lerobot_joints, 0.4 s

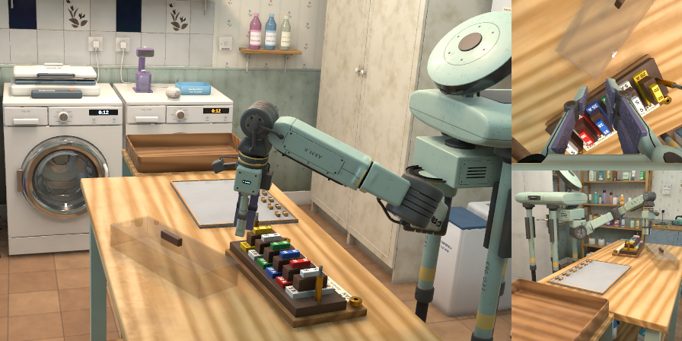R joints -58 110 70 82 67 105 -5, 746 93 152, 5 -13 -99, -47 -88 9, 28. Torso joints 603. Base. Camera 1184 1472 708, -30 -91 -28, -95 30 6
{"j1.pos": -57.9, "j2.pos": 109.6, "j3.pos": 70.0, "j4.pos": 82.0, "j5.pos": 67.1, "j6.pos": 104.9, "j7.pos": -4.8, "grip.pos": 23, "t1.pos": 603.2, "forward.pos": 0.0, "left.pos": 0.0, "turn_left.pos": 0.0}

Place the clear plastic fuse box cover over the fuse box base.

{"j1.pos": -45.7, "j2.pos": 108.1, "j3.pos": 71.0, "j4.pos": 72.4, "j5.pos": 70.5, "j6.pos": 101.7, "j7.pos": 10.6, "grip.pos": 23, "t1.pos": 603.2, "forward.pos": -0.1, "left.pos": 0.0, "turn_left.pos": 0.0}
